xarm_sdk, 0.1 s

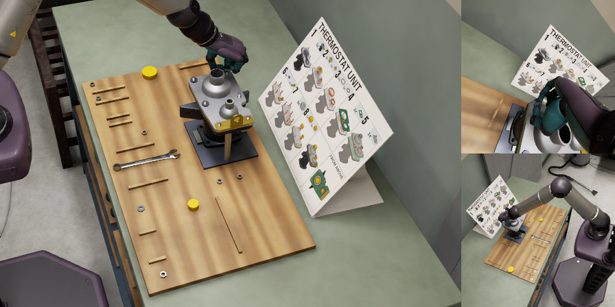R 652 115 989, 0 0 -100, 99 -17 0, 5, tips 18 32 107, 18 59 107, 7 45 62, -10 43 56, -22 42 51. Base. Camera 175 -1045 2104, 26 61 -75, 94 -35 5
arm.set_servo_cartesian([652.5, 115.4, 988.5, -180.0, -0.1, 80.3])
arm.set_gripper_position(44)
arm.move_thumb(18.3, 32.2, 107.0)
arm.move_index(18.3, 59.5, 106.8)
arm.move_middle(6.7, 45.0, 62.3)
arm.move_ring(-10.5, 43.0, 55.7)
arm.move_little(-22.1, 42.1, 51.0)
base.move(0.0, 0.0, 0.0)

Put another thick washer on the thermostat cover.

arm.set_servo_cartesian([652.4, 116.0, 982.2, -179.9, -0.1, 80.3])
arm.set_gripper_position(0)
arm.move_thumb(17.9, 38.0, 103.7)
arm.move_index(18.9, 54.1, 104.1)
arm.move_middle(6.7, 45.1, 62.2)
arm.move_ring(-10.7, 43.2, 55.3)
arm.move_little(-21.6, 42.1, 51.1)
base.move(0.0, 0.1, 0.0)
